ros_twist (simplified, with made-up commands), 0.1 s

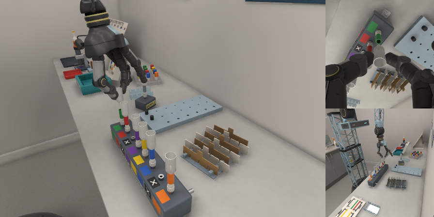R 521 -32 188, 11 -9 -99, 80 59 4, 16, tips 0 -21 176, 30 94 176, 0 18 178, -30 95 177. Base. Camera 405 -584 434, 37 78 -50, 90 -44 -2

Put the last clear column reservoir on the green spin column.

twist: {linear: {x: 0.002, y: 0.001, z: -0.031}, angular: {x: 0.00, y: 0.00, z: 0.00}}
gripper: {position: 0.000}
thumb: {thumb_x: 0.000, thumb_y: 0.000, thumb_z: 0.000}
index: {index_x: 0.000, index_y: 0.000, index_z: 0.000}
middle: {middle_x: 0.000, middle_y: 0.000, middle_z: 0.000}
ring: {ring_x: 0.000, ring_y: 0.000, ring_z: 0.000}
cmd_vel: {linear: {x: 0.000, y: 0.000}, angular: {z: 0.00}}
